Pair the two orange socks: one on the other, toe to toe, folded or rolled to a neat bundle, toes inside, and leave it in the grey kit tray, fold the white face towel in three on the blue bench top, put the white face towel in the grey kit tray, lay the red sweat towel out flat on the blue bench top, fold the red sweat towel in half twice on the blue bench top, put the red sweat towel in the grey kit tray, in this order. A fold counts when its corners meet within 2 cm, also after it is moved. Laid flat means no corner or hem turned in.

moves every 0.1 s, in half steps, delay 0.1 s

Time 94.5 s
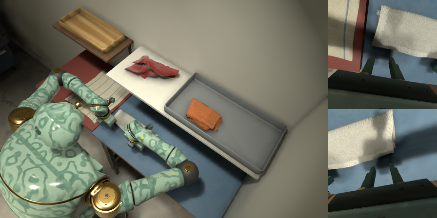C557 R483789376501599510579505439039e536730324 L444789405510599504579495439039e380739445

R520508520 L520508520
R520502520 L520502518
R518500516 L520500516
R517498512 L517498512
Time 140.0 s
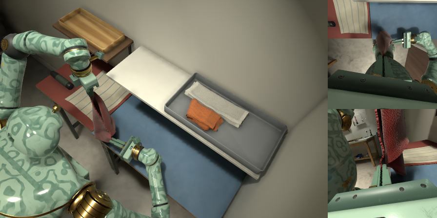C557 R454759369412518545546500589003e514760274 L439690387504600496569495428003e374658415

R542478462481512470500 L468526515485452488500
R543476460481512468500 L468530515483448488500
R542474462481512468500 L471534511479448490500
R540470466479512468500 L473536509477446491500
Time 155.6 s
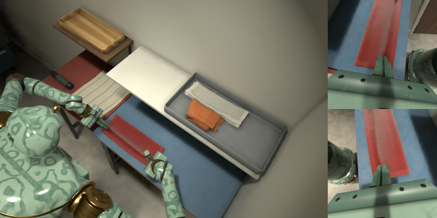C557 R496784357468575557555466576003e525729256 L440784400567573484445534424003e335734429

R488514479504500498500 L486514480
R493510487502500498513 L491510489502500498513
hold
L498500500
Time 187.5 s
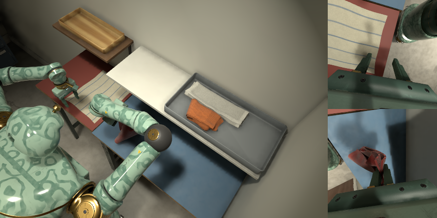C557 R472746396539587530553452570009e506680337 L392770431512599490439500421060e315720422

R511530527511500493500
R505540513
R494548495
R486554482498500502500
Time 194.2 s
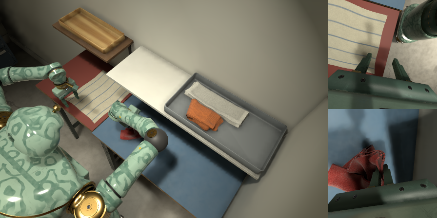C557 R484782413540586531553451569008e505705346 L392770431512599490439500421060e315720422

R529508509
R527508507
R519506506502498498525
hold
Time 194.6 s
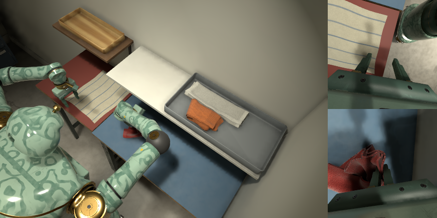C557 R489784414540586532553450569019e507706345 L392770431512599490439500421060e315720422

hold
hold
hold
R499496494
R499486488498500502509e507496493
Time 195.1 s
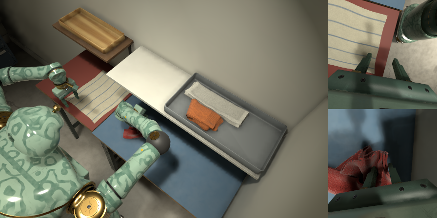C557 R490783415540586533552449569033e507706344 L392770431512599490439500421060e315720422

R498470482
R497458475498500502508
R497452474498502502500
R499452474498502502500
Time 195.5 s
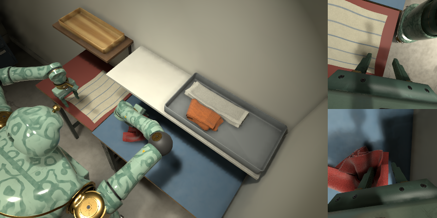C557 R489775410539587531553451569049e510701341 L392770431512599490439500421060e315720422

R500464480498500502500
R500476486498500502500
hold
R500496498
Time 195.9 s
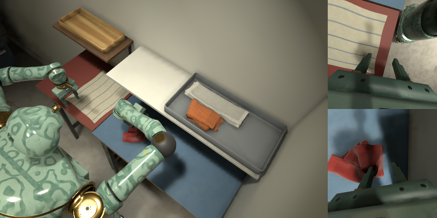C557 R489770407538587530554453570049e512696338 L392770431512599490439500421060e315720422

hold
hold
R501494488501498506500 L507496495500496500500
R501490474503496512503 L515494492502490500497
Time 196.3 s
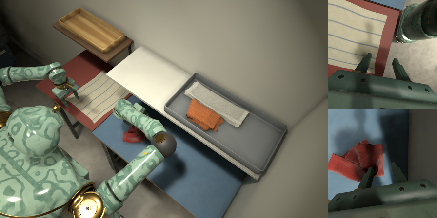C557 R489769406536588530554453570049e513696337 L393770430512599490440500420060e315720422

R503486456504492523500 L528490485502484500500
R505484438505490531503 L537488478500480500500
R509478420508488541500 L547486473500474502500
R508474408509486549503 L554484470502468502496
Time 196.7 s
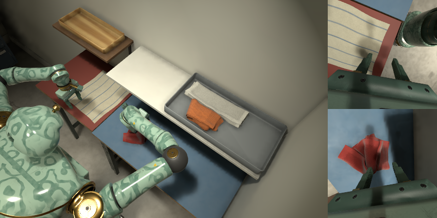C557 R490766393514592536558463572056e526699318 L400768426513599493453500412057e322723426

R507474402511484551500 L558482466502466500500
R506474404513484552500 L556482468502466500500
R502478412514486554500 L556486470500466500500
R499480419518488554505 L558492470500466500495
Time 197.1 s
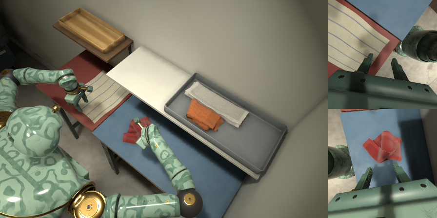C557 R492760373475586544561479577059e533707283 L413765420514599497477500403053e336726431

R494482427522492555500 L558500470498466500500
R491484433526494555500 L556504470498466500500
R491488437528496555500 L555512472498464500500
R490488441530496554505 L555518474496464500496e565534497
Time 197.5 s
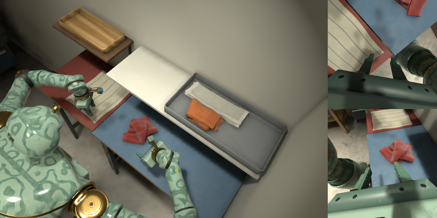C557 R490757358442560555563490577064e528713257 L426766413515599499504499400048e351730433

R490488443530498554500 L555520476496464498500e559530494
R492488447529498551500 L555518476496464498497e557514496
R493490455524498543500 L555518476496464498500e555500498
R494492463518498534500 L555520474498464498500e555494496
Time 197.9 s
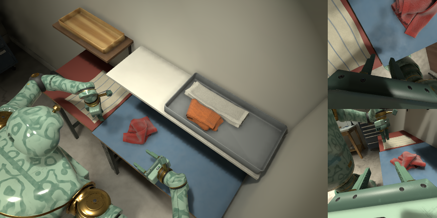C557 R488755347426524562564498577069e523714246 L438770408516599500531495405041e364734432

R497494475514500524500 L555520474498464498500e555494494
R497496488509500513500 L555518476496466498496e553494492
L553520476496464498500e553492492
R498500498 L551520475496466498497e551490489
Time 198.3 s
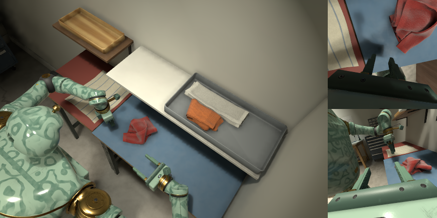C557 R488754343423511563564500577069e522714245 L451775403516599502555492417037e376732431

L547516479496470498500e547492489
L540512482498474498500e540494488
L528508487498482498500e527500491
L517504492498488498500
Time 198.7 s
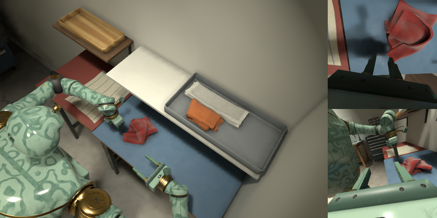C557 R488754343423511563564500577069e522714245 L459778399517598503570490429034e385731428

L507502495
L502500498500498500500
hold
hold
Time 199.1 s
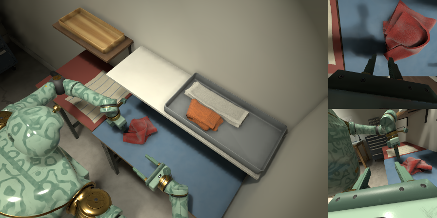C557 R488754343423511563564500577069e522714245 L460778398517598503572490431034e386732428

L503508494
L509520489500500500497e509504495
L514532485e515508490
L516542486e515512488
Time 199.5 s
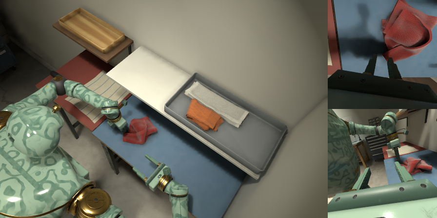C557 R488754343423511563564500577069e522714245 L462782397517599503572490431031e388733427

L511544489e511510491
L505538494e505512494
L502526496
R500498500 L500514498
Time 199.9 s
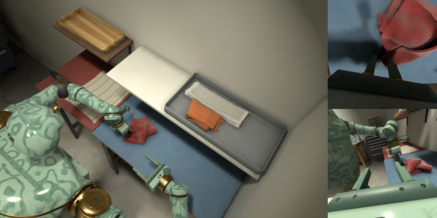C557 R488754343423511563564500577069e522714245 L464791395517599503572490431030e390735425

hold
hold
L500502500500500500485
L502502496
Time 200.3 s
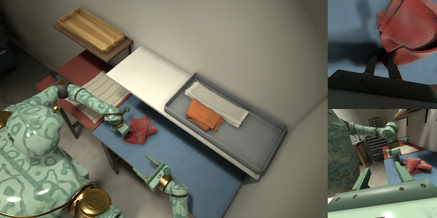C557 R488754343423511563564500577069e522714245 L464791395518598503572489431016e390736425

L507502491500498500476
L509504489
L509504491
hold
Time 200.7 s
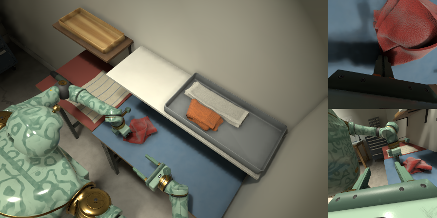C557 R488754343423511563564500577069e522714245 L466791393518598503572489432003e392736424

hold
hold
R500496500 L500496498
R500494500 L498488496
R500488502 L498482496
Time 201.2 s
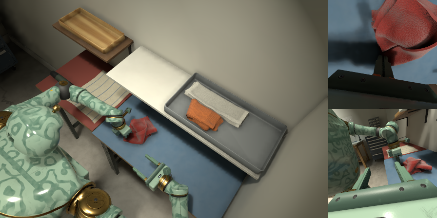C557 R488754343423511563564500577069e522714245 L466790393517598503572489432003e392735424

R500484502 L501476494
R502482502502500502500 L499470492
R502478502 L495464491500500502500
R502472504 L491456491500500504500
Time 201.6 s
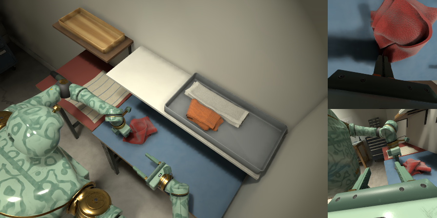C557 R488750344423510563564500577069e522713244 L466785391517598503572489432003e393732425

R504468504 L487446489499500506500
R504464504502500502500 L481436486499500506500
R504460504 L478428484499498506500
R503460506 L471422485499498508500
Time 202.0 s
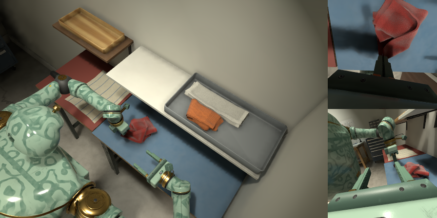C557 R489743345423509563564500577069e521712243 L463772389514599503573491432003e395723426

R503460506 L469414485499498510500
R504464504502500502500 L467410488497496510500
R504468504 L465406490497496510500
R504472504 L464402494499498510500
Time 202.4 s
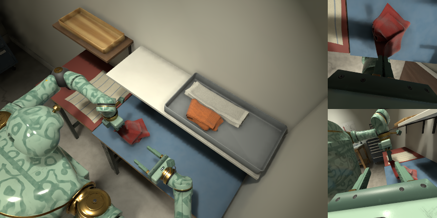C557 R490735346423508563564500577069e521711243 L457754386508600501575495434003e395710427

R502476502 L464400496499498510500
R502482502 L466396498499496510500e490434497
R502484502502500502500 L470394501499496508500
R500488502 L473392505499496506500
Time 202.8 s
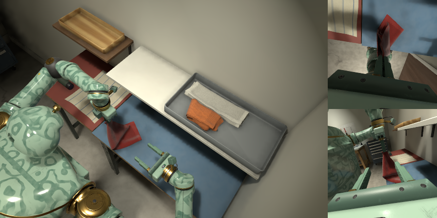C557 R491731347423507563564500577069e521711243 L449731385502600501576499435003e393694427

R500494500 L477392508
R500496500 L481396510500496502500
L485404512
L487412511
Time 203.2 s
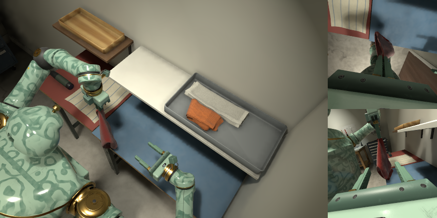C557 R491729347423506563564500577069e521711243 L444709387500600500578500437003e387677423

L489422509500498500500
L491430509
L491442509500498500500
L493452507
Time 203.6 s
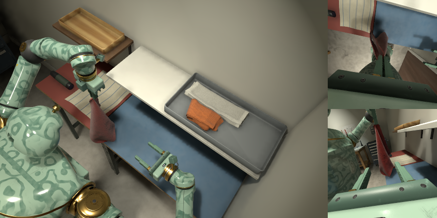C557 R491729347423506563564500577069e521711243 L442692389500600500578500438003e383666418

L496462504500498500500e486466478
L496470504
L496480502
L498490502
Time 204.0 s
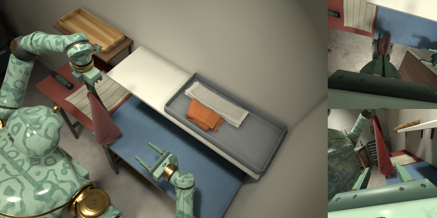C557 R491729347423506563564500577069e521711243 L441684390500600500579500439003e380660414

hold
hold
hold
hold
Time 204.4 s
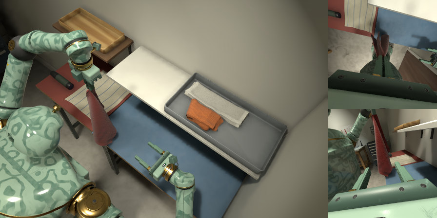C557 R491729347423506563564500577069e521711243 L441684390500600500579500439003e380660414

hold
hold
hold
hold
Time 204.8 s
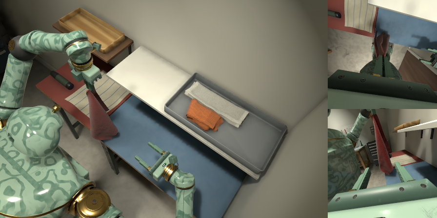C557 R491729347423506563564500577069e521711243 L441684390500600500579500439003e380660414

hold
hold
hold
hold
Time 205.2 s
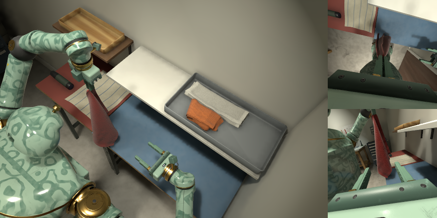C557 R491729347423506563564500577069e521711243 L441684390500600500579500439003e380660414

hold
hold
L498498498
hold
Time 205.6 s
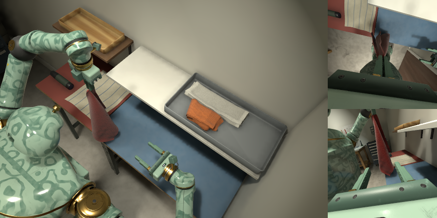C557 R491729347423506563564500577069e521711243 L441684390500600500579500439003e380660414

hold
hold
hold
hold
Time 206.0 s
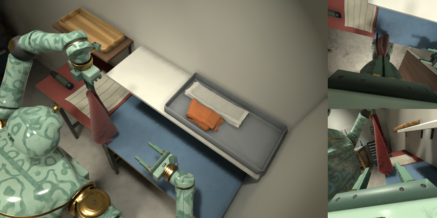C557 R491729347423506563564500577069e521711243 L441684390500600500579500439003e380660414

hold
hold
hold
hold
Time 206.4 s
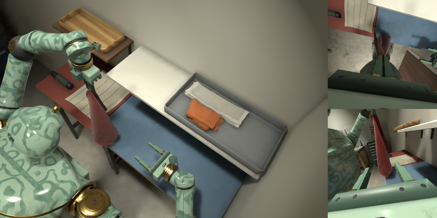C557 R491729347423506563564500577069e521711243 L441684390500600500579500439003e380660414

hold
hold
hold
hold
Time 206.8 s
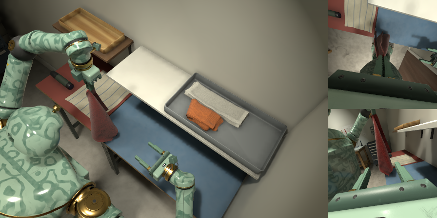C557 R491729347423506563564500577069e521711243 L441684390500600500579500439003e380660414

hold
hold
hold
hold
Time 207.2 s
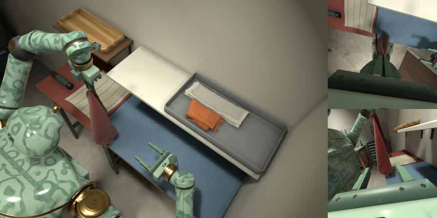C557 R491729347423506563564500577069e521711243 L441684390500600500579500439003e380660414

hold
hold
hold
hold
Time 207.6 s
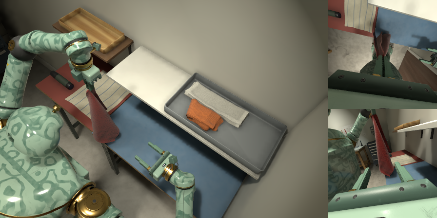C557 R491729347423506563564500577069e521711243 L441684390500600500579500439003e380660414

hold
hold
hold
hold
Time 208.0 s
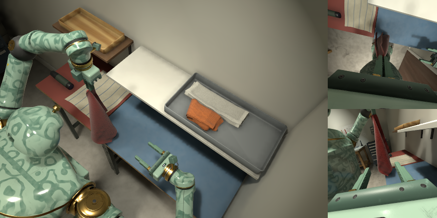C557 R491729347423506563564500577069e521711243 L441684390500600500579500439003e380660414

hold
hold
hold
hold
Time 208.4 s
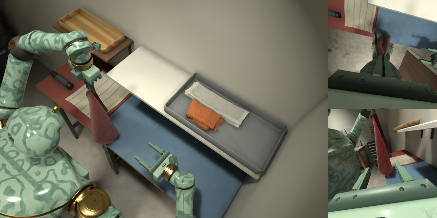C557 R491729347423506563564500577069e521711243 L441684390500600500579500439003e380660414

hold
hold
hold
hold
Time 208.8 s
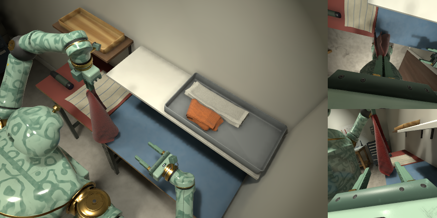C557 R491729347423506563564500577069e521711243 L441684390500600500579500439003e380660414

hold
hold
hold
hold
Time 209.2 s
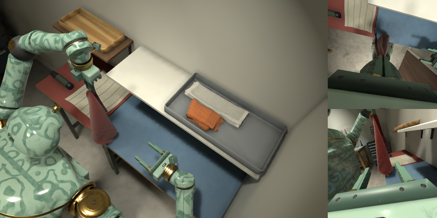C557 R491729347423506563564500577069e521711243 L441684390500600500579500439003e380660414

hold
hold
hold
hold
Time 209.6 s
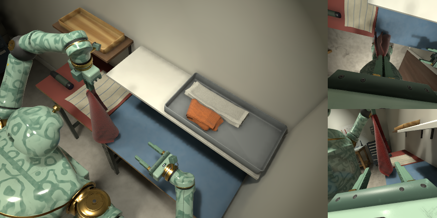C557 R491729347423506563564500577069e521711243 L441684390500600500579500439003e380660414

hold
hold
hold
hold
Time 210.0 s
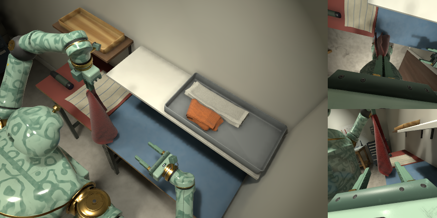C557 R491729347423506563564500577069e521711243 L441684390500600500579500439003e380660414

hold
R498504502 L498500498500504500500
R496508504500498498497 L498500496500510500500
R493516507 L497502494500518500500
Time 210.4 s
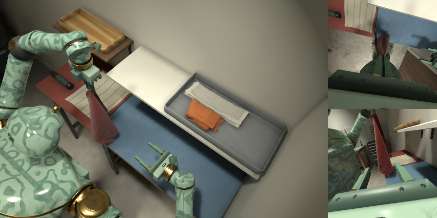C557 R491730347423507563563500577068e521711243 L441684390500600500577500437003e380660414

R491522513500498500496 L495504489500526500500
R490530517500498500500 L495504487500534500500
R490534519498498498496 L494504485500540500500
R488536519498498498500 L494504483498542500500
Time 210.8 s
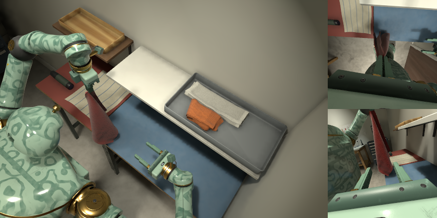C557 R489736350422507562562500578057e524713248 L440685388500600500562501422003e380660414

R488538519500498498495 L494504483498544500500
R488538519500498500500 L494506483500544500500
R488536521498498500496e515510532 L496504483500544500500
R488534521498498498500 L494504485498544500500
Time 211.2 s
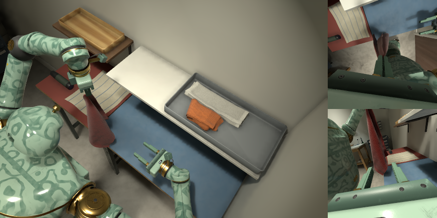C557 R487744355421508560561500580048e527717254 L439686384500600501533501406003e380660414

R486532521500496498497 L494504485498544500500
R484528522 L495504489500542500500
R481522524500496498500 L497502490500542500500
R475516525498494498500 L497500494498542500500
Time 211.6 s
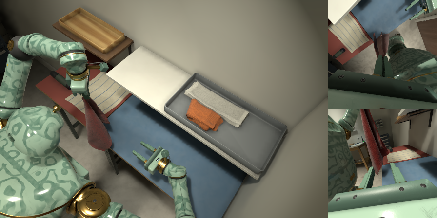C557 R483750360419508558559500581046e529720262 L438687381500600500501500400003e380659414

R473510529498496500500 L498500498498542500500
R471506529500496500500 L498500500500542500500
R471504529500494500500 L498498498500544500500
R471504529500494500500 L498498498500544500500
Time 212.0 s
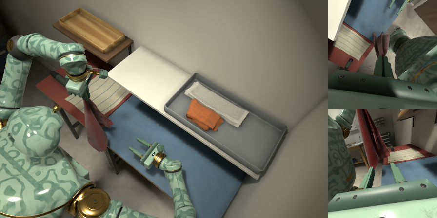C557 R478753366417509555555500584046e531723270 L438687381500600500469500405003e379659413

R470504531500496500500 L500500500500542500500
R470504531500496500500 L500500500498542500500
R471504529500494500500 L500498500498542500500
R473502525 L498498500500538500500
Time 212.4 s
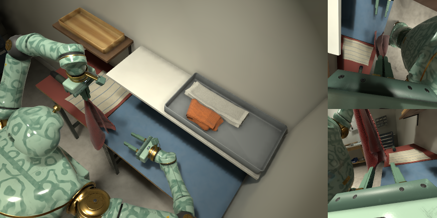C557 R470754374414509551551500586046e532726279 L438687381500600500437500422003e379658413

R480502522500496498500 L498498498500530500500
R486502515 L498498498500522500500
R489500509 L500500500500514500500
L500500500500508500500
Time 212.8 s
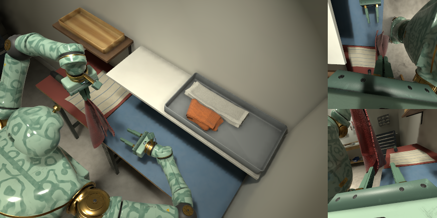C557 R467755377413509549549500587046e532727284 L438687381500600500424500434003e379658413

hold
L498498498
hold
hold
